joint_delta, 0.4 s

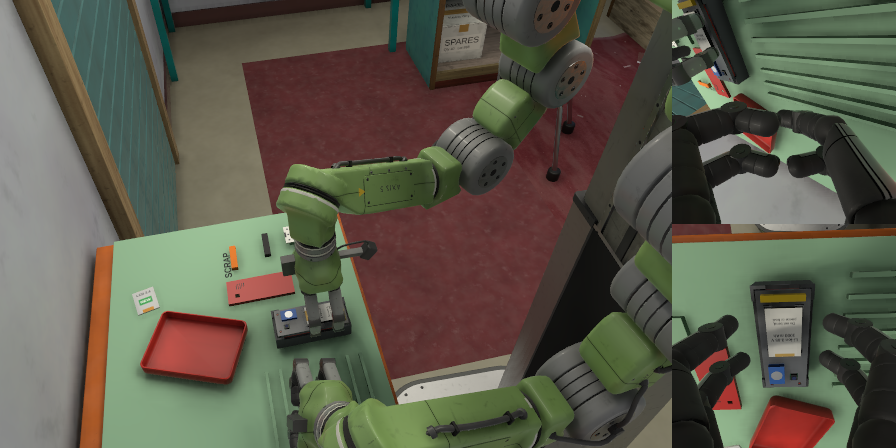R joints -23 -33 64 80 123 144 53, 378 -71 891, -1 0 -100, -4 100 0, 70, tips 19 -46 146, 18 40 145, -18 40 145, -18 -40 145. L joints 11 -18 26 108 88 -130 -46, 429 105 918, 22 -60 -77, 17 80 -58, 0, tips 0 0 147, 18 -11 108, -18 -11 109, -18 11 109. Torso joints 748. Base. Camera 434 463 1664, -11 -67 -73, -98 18 -2

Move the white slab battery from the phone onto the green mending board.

R500500500500500500500496t500504497i500500497m500500497r500500497 Lt501500501i500500500m500500500r500500500 B500500500
